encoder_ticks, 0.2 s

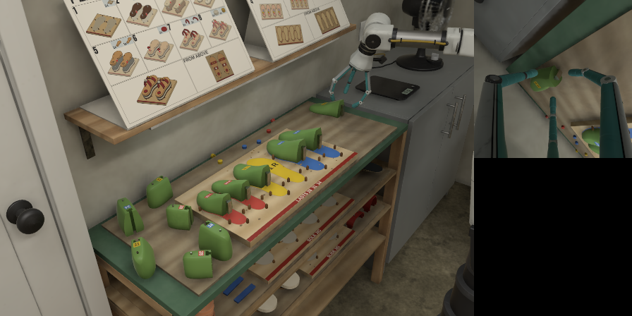R joints 73 69 -71 91 74 -72 -94, 667 -522 83, 34 -2 -94, -43 89 -17, 76, tips 0 -44 199, 38 22 200, -38 22 200. Torso joints 317. Base. Camera -86 848 785, 59 -61 -53, -74 -67 -5
2880,2831,1238,3088,2889,1230,973,76,0,-44,199,38,22,200,-38,22,200,317,0,0,2048

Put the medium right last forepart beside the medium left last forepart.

2876,2824,1236,3079,2886,1236,972,76,0,-44,199,38,22,200,-39,22,200,317,0,0,2048
